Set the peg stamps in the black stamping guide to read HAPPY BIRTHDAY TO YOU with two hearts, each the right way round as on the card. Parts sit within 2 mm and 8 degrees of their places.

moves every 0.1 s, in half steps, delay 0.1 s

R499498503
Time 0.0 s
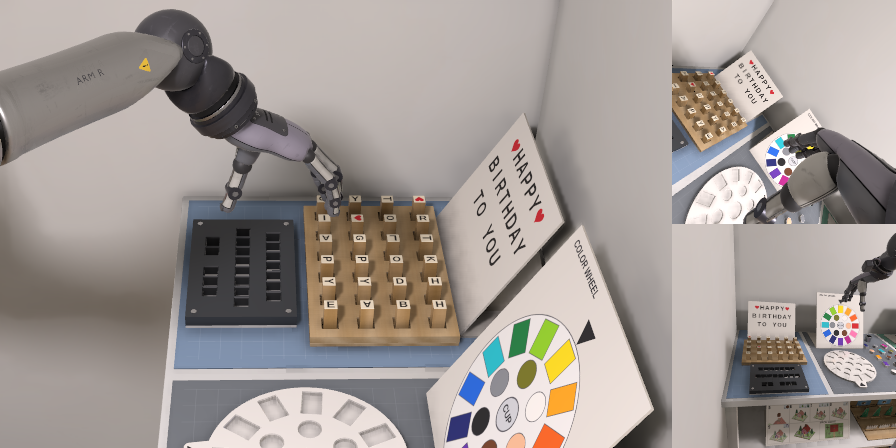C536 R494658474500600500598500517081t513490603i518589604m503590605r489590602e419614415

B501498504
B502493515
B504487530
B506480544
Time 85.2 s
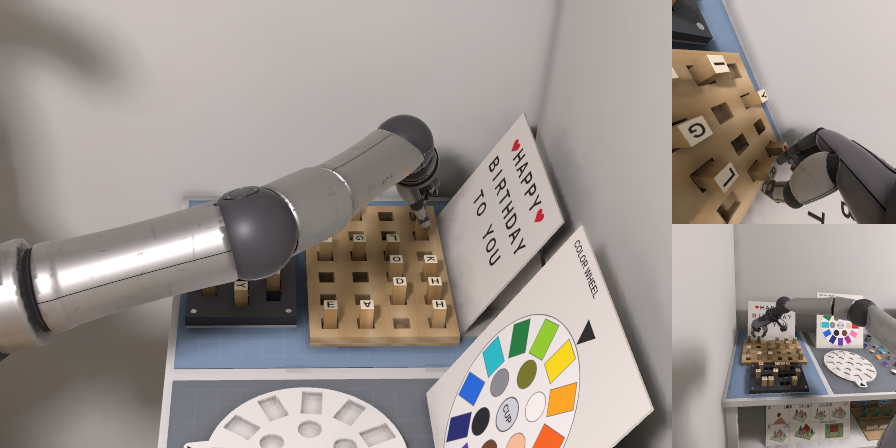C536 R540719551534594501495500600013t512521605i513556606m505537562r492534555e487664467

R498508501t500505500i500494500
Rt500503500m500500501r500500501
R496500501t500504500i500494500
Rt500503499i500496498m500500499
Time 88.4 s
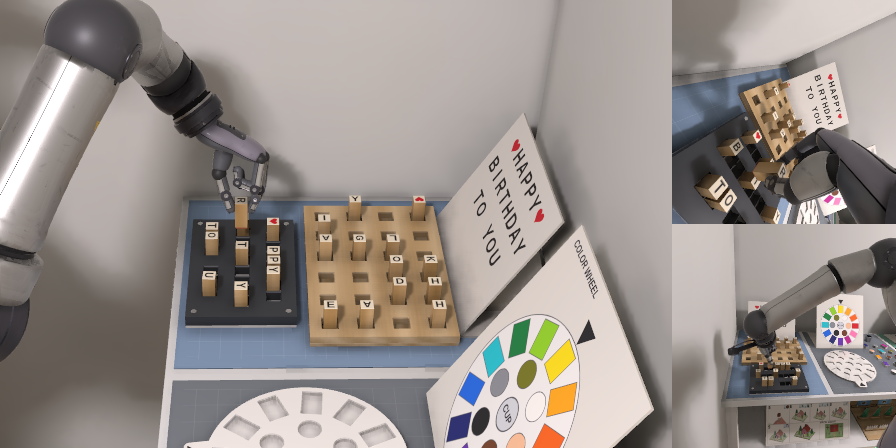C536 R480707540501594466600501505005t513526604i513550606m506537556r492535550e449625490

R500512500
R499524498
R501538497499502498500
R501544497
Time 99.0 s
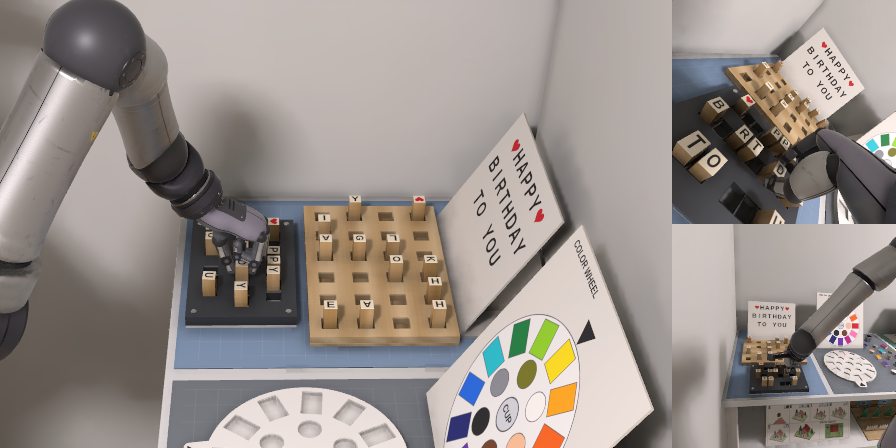C536 R481720524500600500600500502005t514526605i513551605m505537556r492535549e452618476

hold
hold
hold
Rt500503499i500497499
R500498500t500499500i500499500
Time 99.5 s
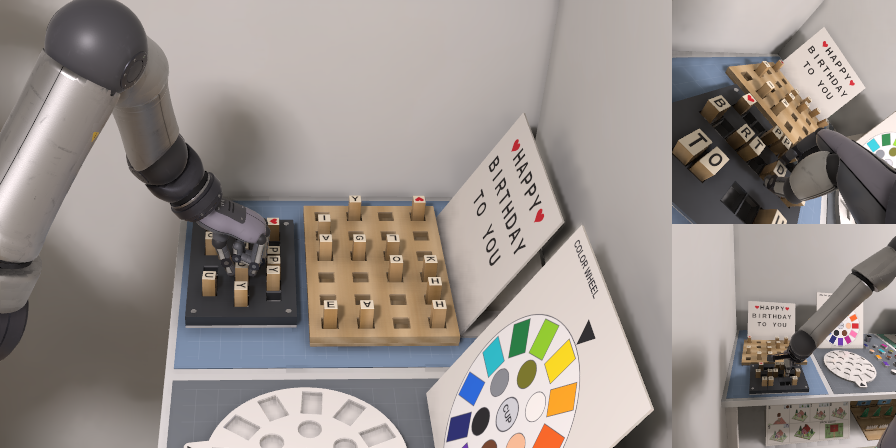C536 R481721524500600500600500502005t514526605i513551605m505537556r492535549e452619476

Rt500498500i500501500
R500496500t500497500i500503500
R498484501t500497500i500503500
R498468501i500503500
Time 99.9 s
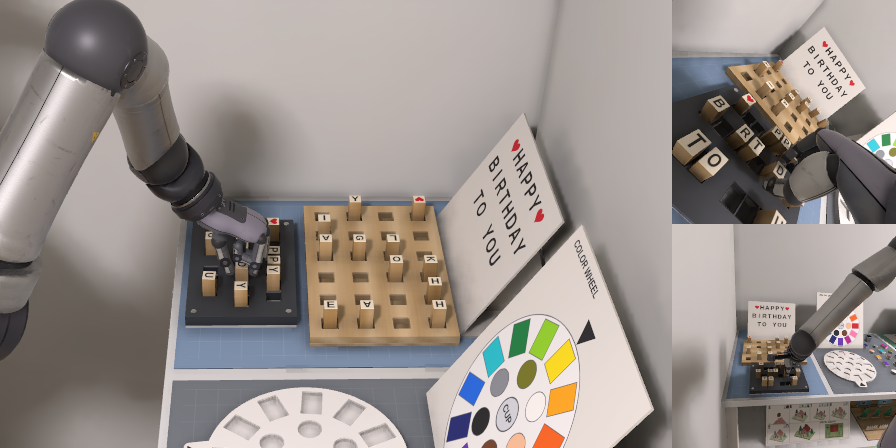C536 R482720524500600500600500502009t513523605i513553605m505537556r492535549e452618475

R498452501t500499500m500500502r500499502
R501446502499496498500t500498500i500504500m500500504r500499504
R508456510499488498500m500500504r500499505
R518472519500476500500m500500504
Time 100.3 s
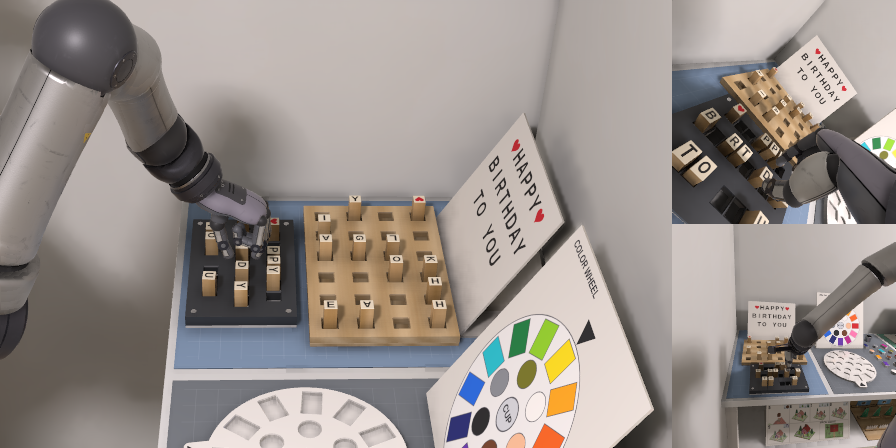C536 R482712525500600500600500505013t513521605i513557606m505537559r492534553e451615470

R530488533500460500500r500500502e530510478
R544496545500446500500r500500501e544520481
R552498557500432500500m500500501e555528481
R560498565502422499500e565538479
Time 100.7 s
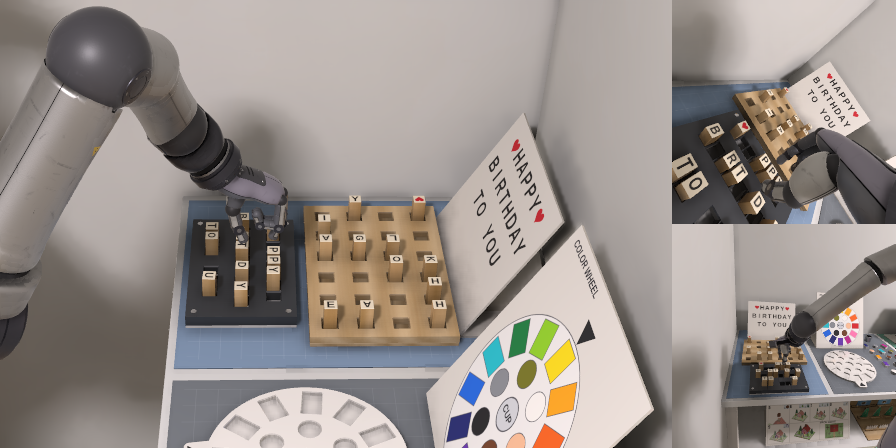C536 R489711532500600499594500533014t513520605i513558606m505537561r492534555e457618466

R566498569502414499500e575550477
R569500572500410500500e585570475
R570498574502410499500e599598472
R570498574502412499500e602622475
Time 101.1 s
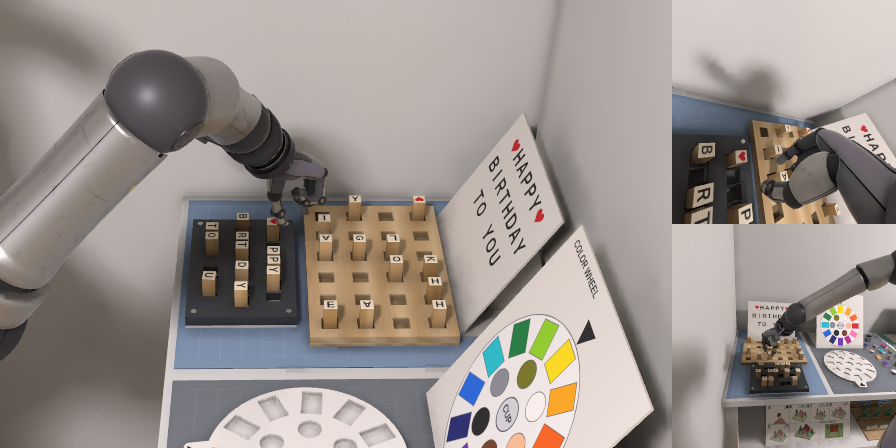C536 R500711544500600499565501576014t513520605i513558606m505537562r492534555e471629462

R569498567502416499500
R568500564502418499500
R561504558502426499500
R550510551502434499500
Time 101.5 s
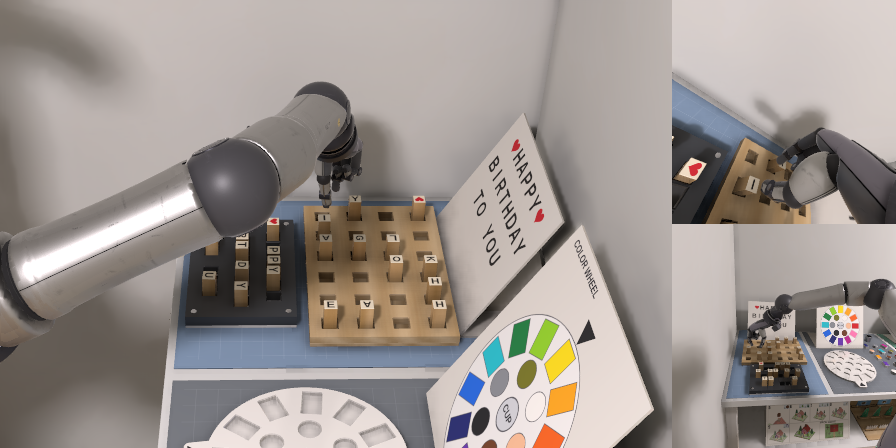C536 R512711556500600499522501598014t513520605i513558606m505537562r492534555e484652464

R537512539502448499500
R524512527502462499500
R513506516502478499500
R503502507502490499500
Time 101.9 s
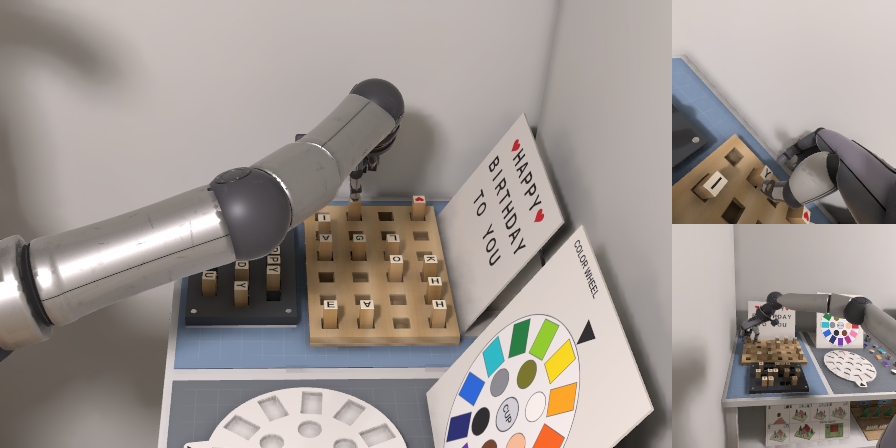C536 R518713561500600499496501600014t513520605i513558606m505537562r492534555e485662474

hold
hold
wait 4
R496498500
hold
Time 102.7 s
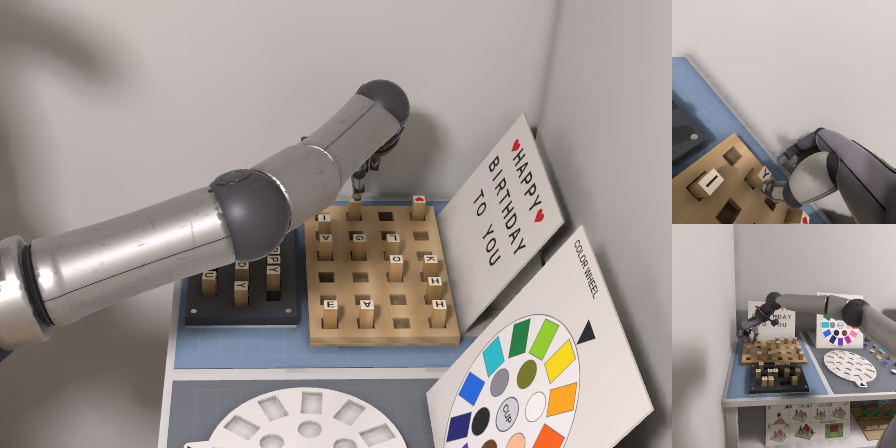C536 R518713561500600500495500600014t513520605i513558606m505537562r492534555e485663474

hold
hold
R497508499
R497520499
R497530499
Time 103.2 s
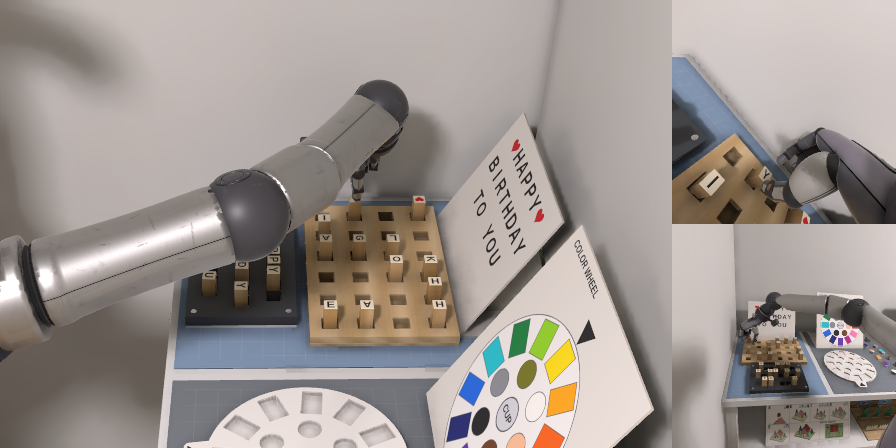C536 R517714561500600500495500600014t513520605i513558606m505537562r492534555e485663474

R497532499t500501500i500499500
R497528499t500506499i500495499
R497520499t500504500i500496500
R498510501t500505500i500495500
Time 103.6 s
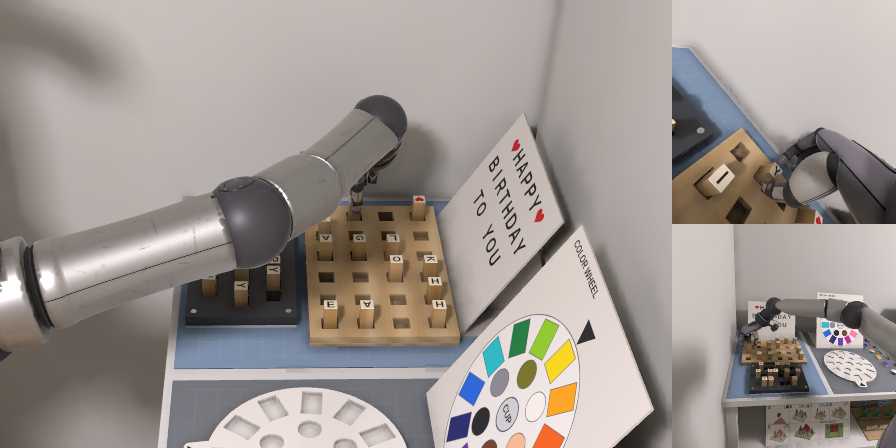C536 R517719561500600500495500600011t513523604i513556605m505537562r492534555e486666474

Rt500503500i500496500
Rt499504500i500495500
Rt499502500
Rt500504499i500496499
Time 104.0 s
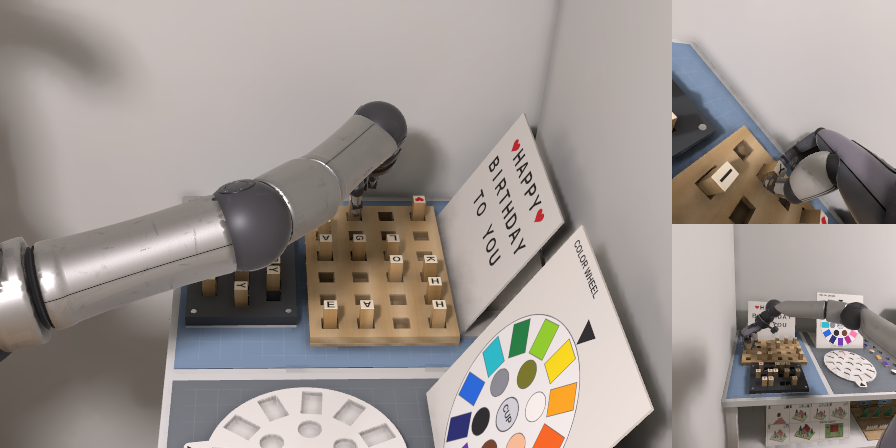C536 R517720561500600500495500600006t513526605i513552606m505537562r492534555e486666474

R498496501t501506498i501495498m500500498r500500498
R498484501t501508498i501493498m500500497
R497468499r500500497
R497448499m500500497
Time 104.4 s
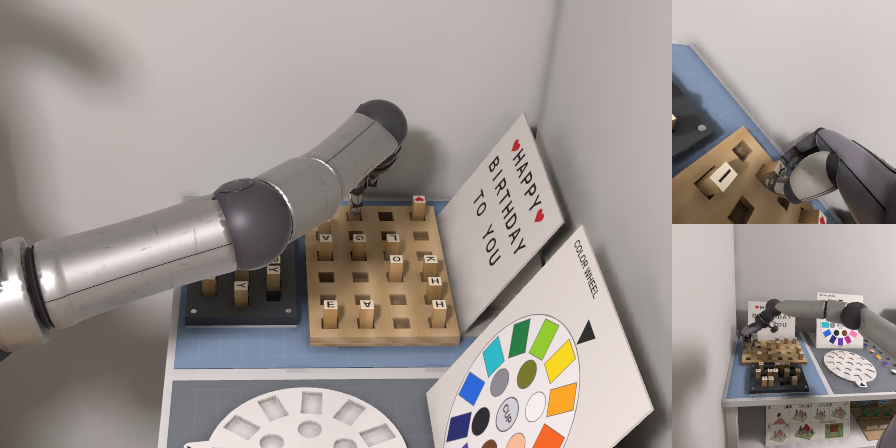C536 R517718561500600500495500600005t513527604i513551606m505537559r492534553e485665474

R496436500500502500500m500500497r500500498
R490438495500508500500e499470486
R480448488500516500500
R465466477500532500500i501493498m500500499r500501498
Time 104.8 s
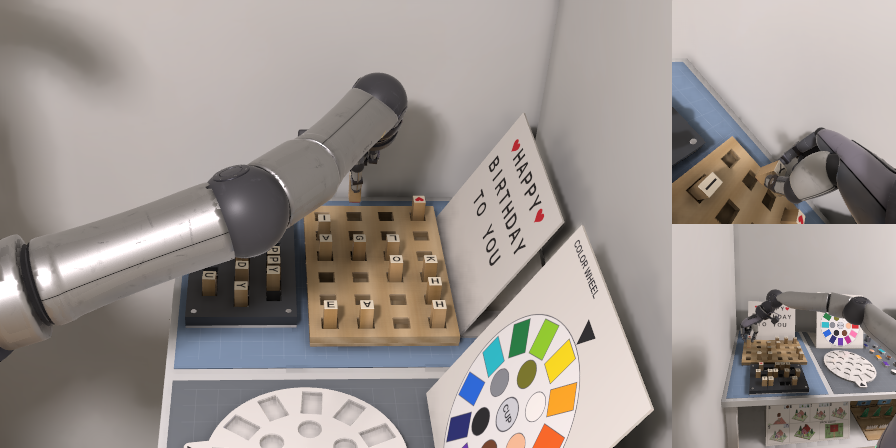C536 R516708561500600500499500600005t513527605i513551606m506537557r492534551e485660471

R448482467500546500500
R431492456500562500500
R417498449500574500500
R411500443500580500500
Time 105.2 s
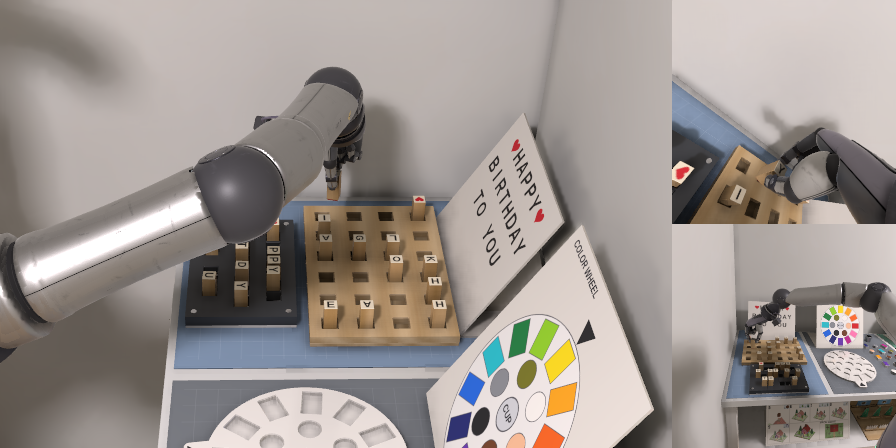C536 R506706554501600500532500595005t513527605i513551606m506537556r492535549e481643462

R409500439501582502500
R410500434501588502500e378376529
R408500431501592502500e372398535
R407500433500594500500e379424537
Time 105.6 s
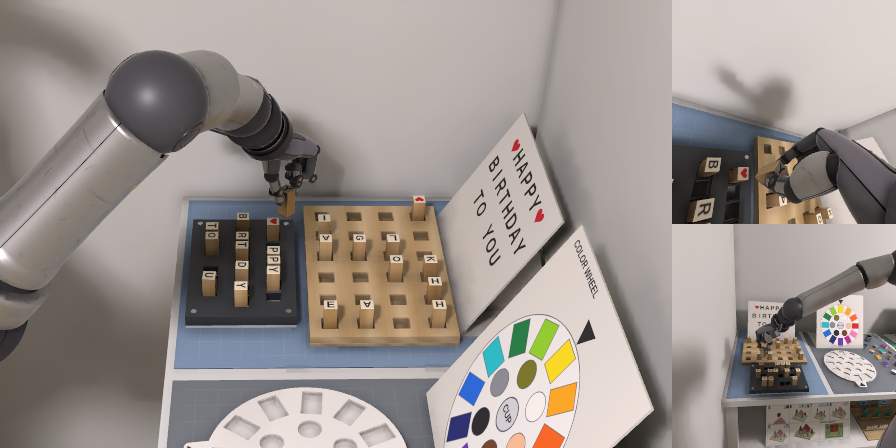C536 R490706543500600500574500567005t513527605i513551606m506537556r492535549e461621465

R410500434500590500500e393446534
R417502442500582500500e413464530
R429504451498572501500
R442506463498556501500
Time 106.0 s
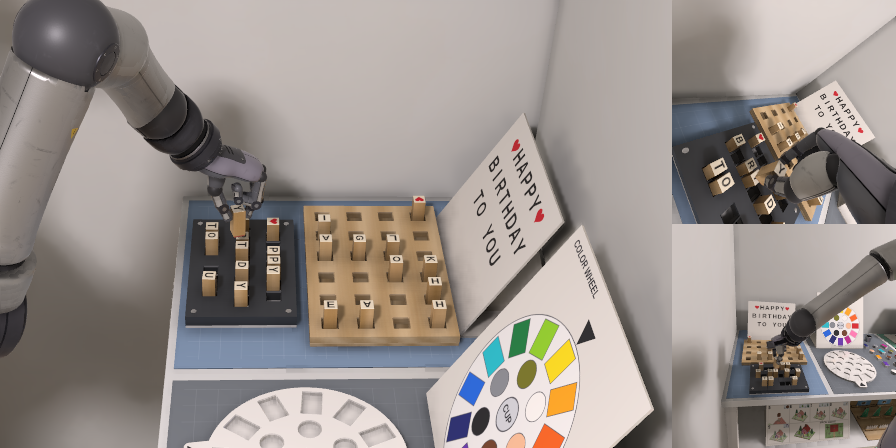C536 R477707532500600501597499524005t513527605i513551606m506537556r492535549e445613470

R457506474498540501500
R473504485498524501500
hold
hold
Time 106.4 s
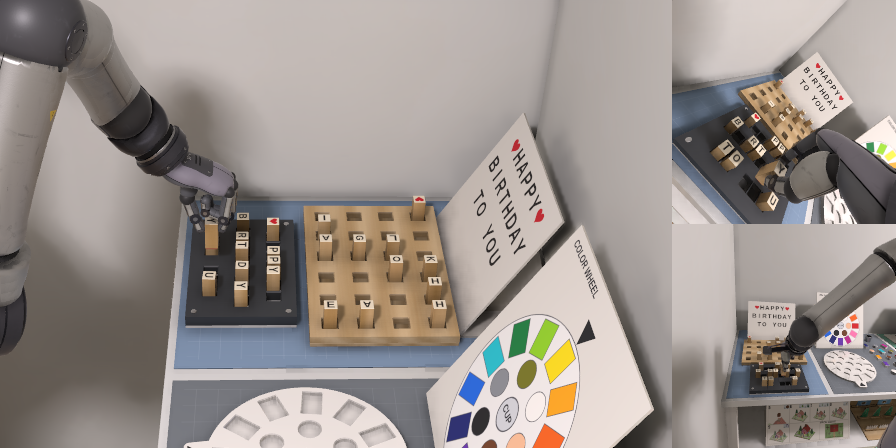C536 R471707529500600500600500505005t513527605i513551606m506537556r492535549e440612473

hold
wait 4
R499500503
hold
hold
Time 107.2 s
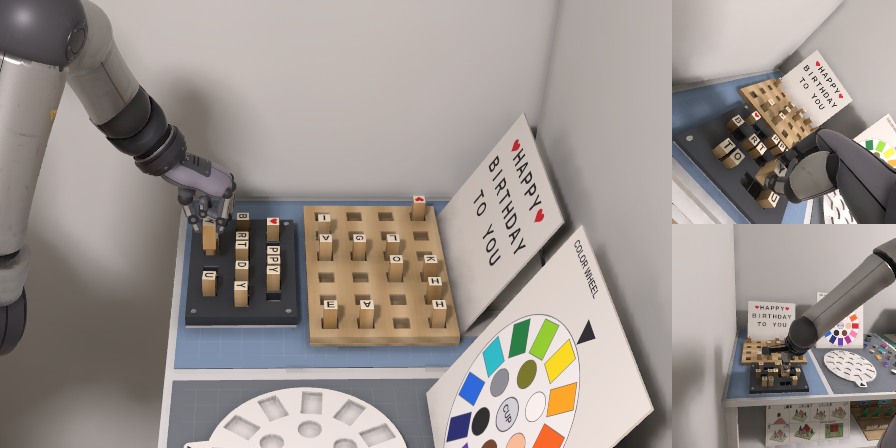C536 R471708529500600499600500505005t513527605i513551606m506537556r492535549e440612473

hold
R499510498501500497500
R499520498501502497500
R499536498501502497500
R500542500e497514536
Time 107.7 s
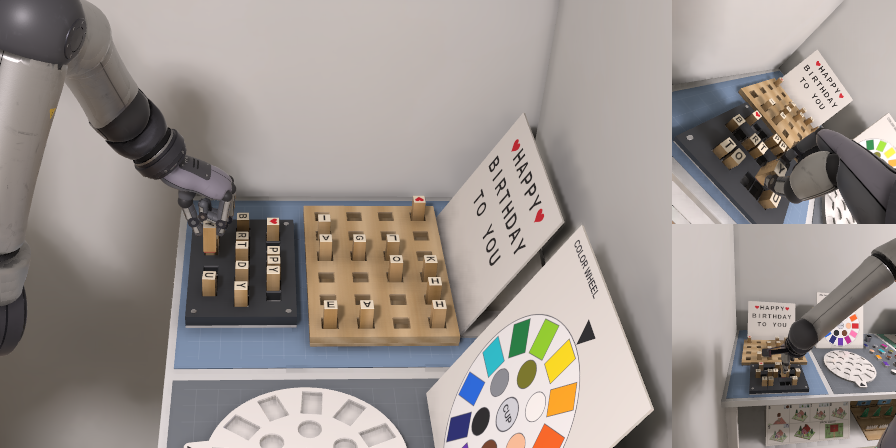C536 R471710529501600500600499505005t513527605i513551606m506537556r492535549e439613476

R500540500501500497500e498514533
R498532501
R498524501
R497518499
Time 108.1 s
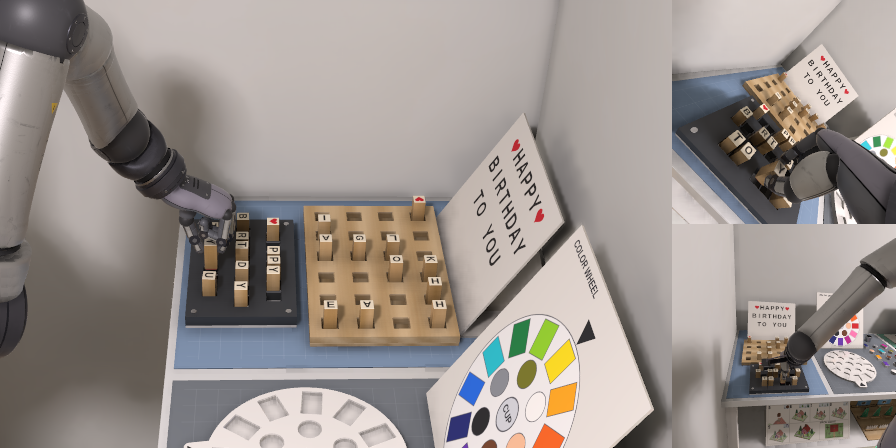C536 R471717529502600500600498504005t513527605i513551606m506537556r492535549e438615481

R500516500
R500516500
R500514500
R498512501
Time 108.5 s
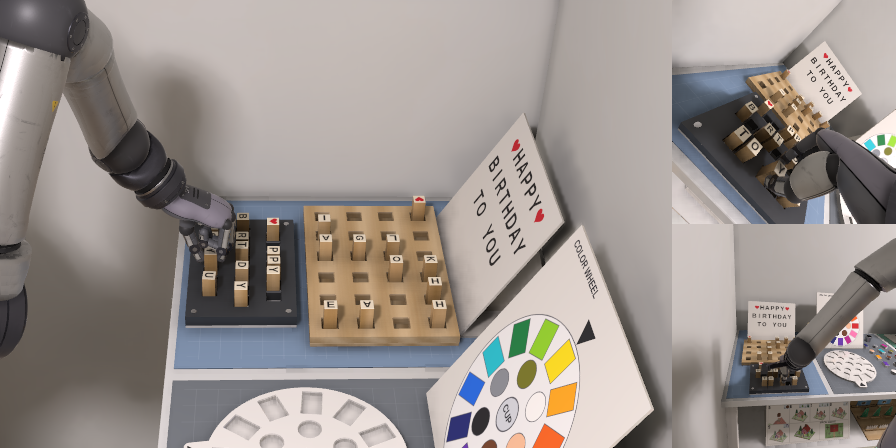C536 R471720529502600500600498504005t513527605i513551606m506537556r492535549e438616483

hold
hold
hold
Rt501505499i501494499
R500498500t500502500i500498500
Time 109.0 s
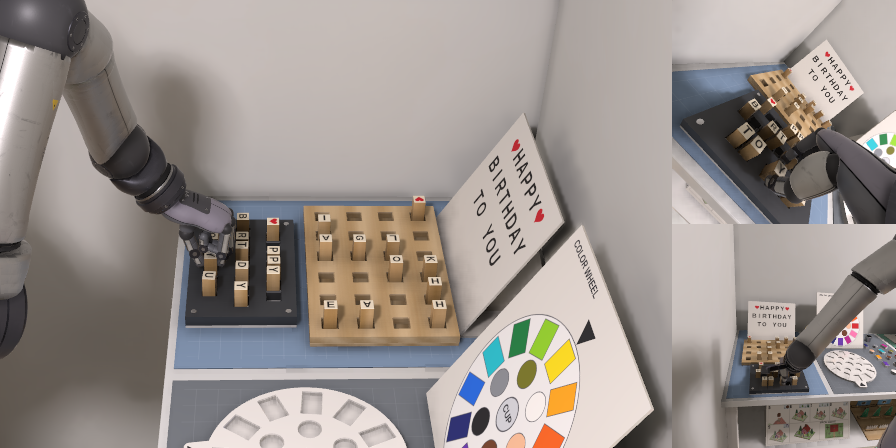C536 R471721529502600501600498504005t513526605i513552606m506537556r492535549e438616484

Rt500499500i500501500
R500496500t500498500i500502500
R500484500t500497500i500503500
R498470501t500497500i500503500
R500454500i499503500m500500501r500500501
R504446499500498500500i500502499m500499503r500499503
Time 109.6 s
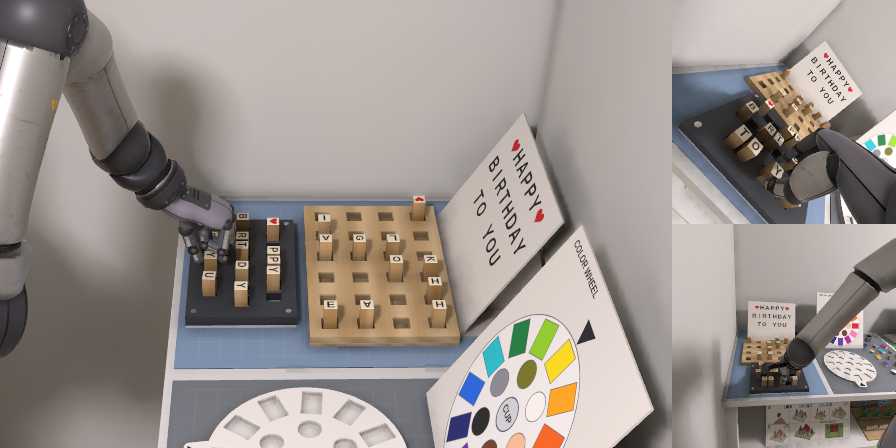C536 R471718529502600500600498504010t513523605i513555606m506537556r492535549e438615480

R517456495500488500500t500498499i500503499r500499504e517484450
R537472490500476500500t500498500m500499503r500499504
R562488482500460500500t500498500m500500502r500500503
R583494476498446501500m500500502
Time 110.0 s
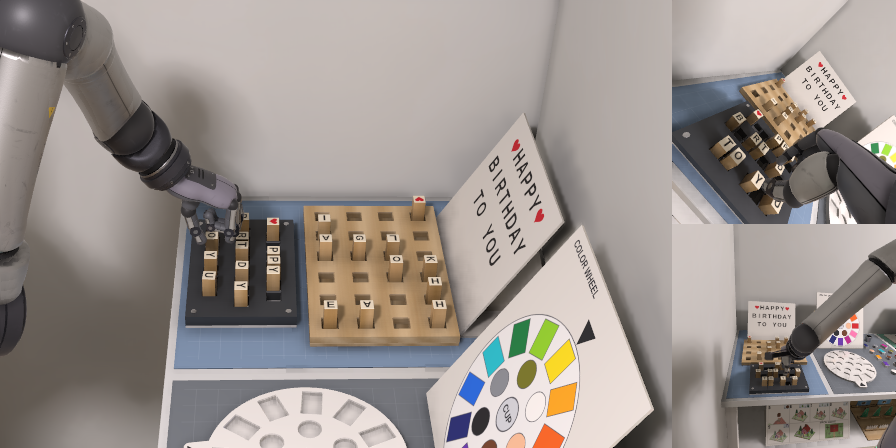C536 R475711528502600501599498513013t513521604i513558605m506536559r492534554e442612472

R603498468498434501500
R615498464498426501500m500500502r500500501e581520412
R608502464500430500500e568522426
R593500470500440500500m500501501e555524442
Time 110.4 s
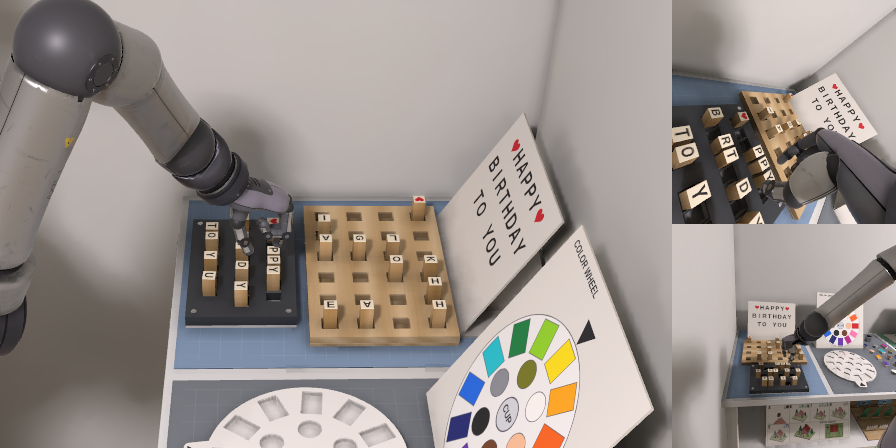C536 R493710522501600501586499550014t512521605i513558605m506536561r492534555e454615459

R580498475499448498500e565538431
R578496480499450498500e592570395
R582498479499446498500
R587500474500444500500
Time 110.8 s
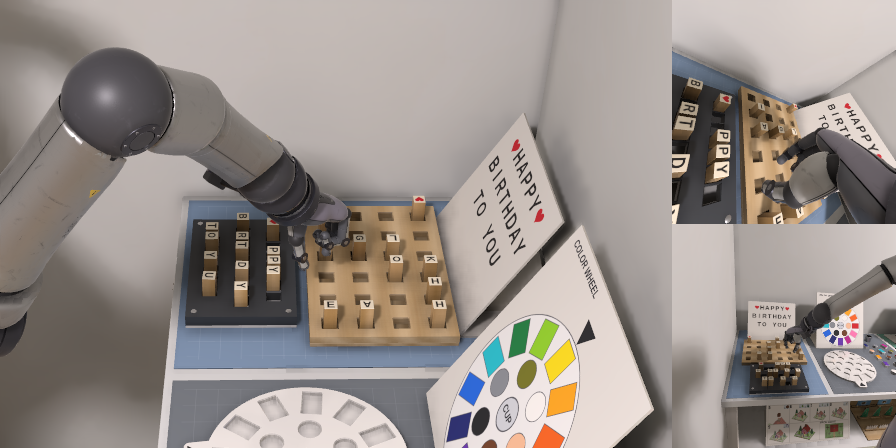C536 R508710518500600501566499575014t512521605i513558605m506537562r492534555e468625443

R590500471500442500500
R599500468497436499500
R606500465497430499500
R604504463499430498500
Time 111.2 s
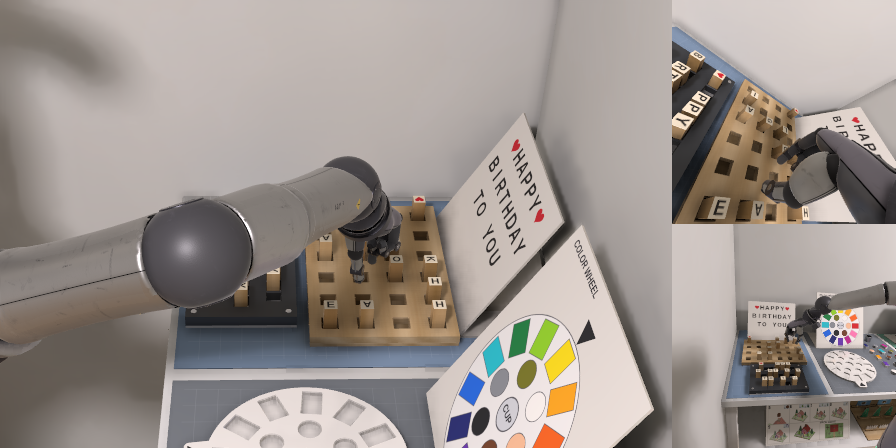C536 R524711513500600499536501593014t512521605i513558605m506537562r492534555e482649430

R593508468502436499500
R571510478502450499500
R549510487501466497500
R528506493501480497500
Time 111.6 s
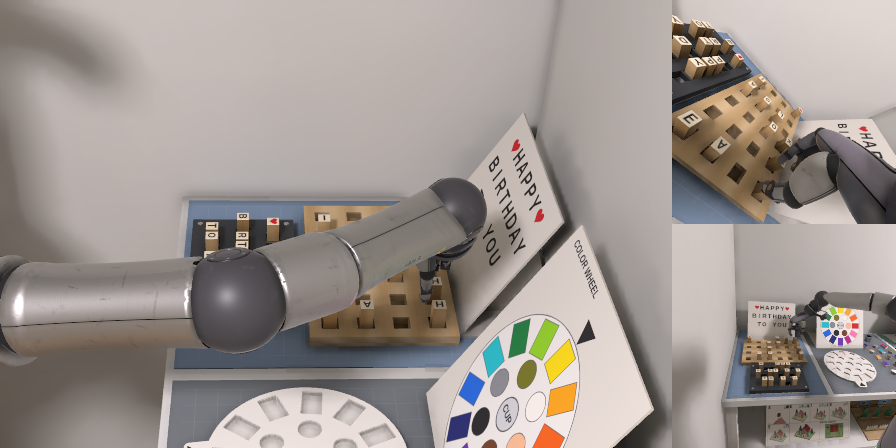C536 R540712508499600500501500600014t512521605i513558605m506537562r492534555e487659438

hold
hold
hold
hold
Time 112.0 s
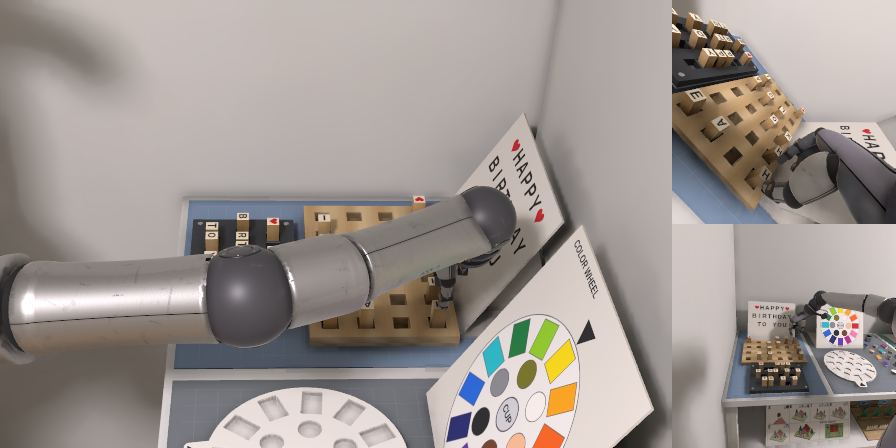C536 R542713508500600500495500600014t512521605i513558605m506537562r492534555e488660440

hold
hold
R497496499
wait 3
R498510501
R496520501
